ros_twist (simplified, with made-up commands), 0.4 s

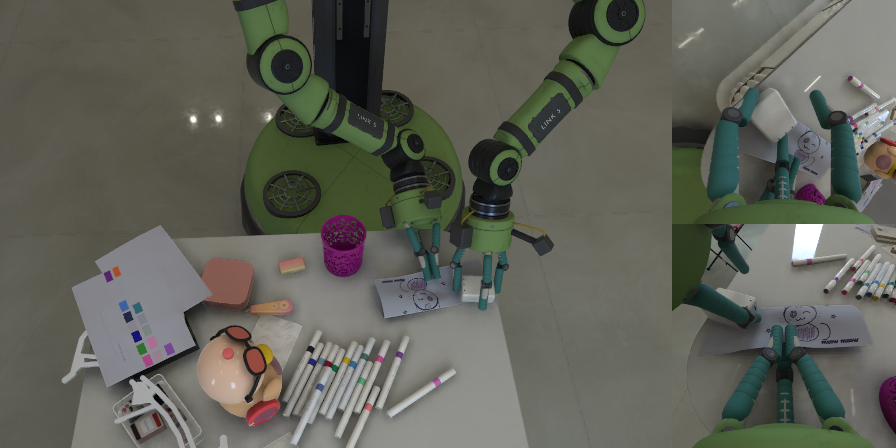R 481 55 19, 92 7 -40, 29 -78 55, 4. L 530 126 24, 52 -10 -85, 83 -15 53, 65. Camera 1025 -187 980, -57 8 -82, 14 99 0

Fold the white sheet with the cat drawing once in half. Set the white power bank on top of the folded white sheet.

right_twist: {linear: {x: 0.000, y: 0.000, z: 0.000}, angular: {x: 0.00, y: 0.00, z: 0.00}}
right_gripper: {position: 0.007}
left_twist: {linear: {x: 0.006, y: 0.000, z: 0.051}, angular: {x: 0.00, y: 0.00, z: 0.00}}
left_gripper: {position: 0.055}
